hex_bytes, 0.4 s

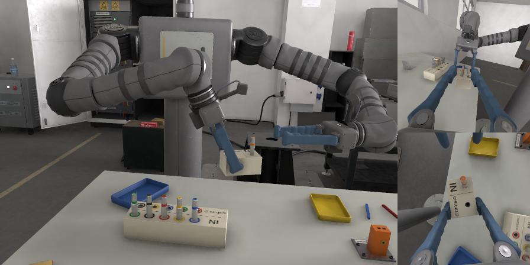R 86 281 738, 43 90 8, 19 0 -98, 59. L 214 215 745, -99 0 -12, -12 0 99, 40. Camera 378, 1 28 96, 100 -2 0

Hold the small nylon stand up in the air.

89E80378E8008008009A3800800800800800800ADB
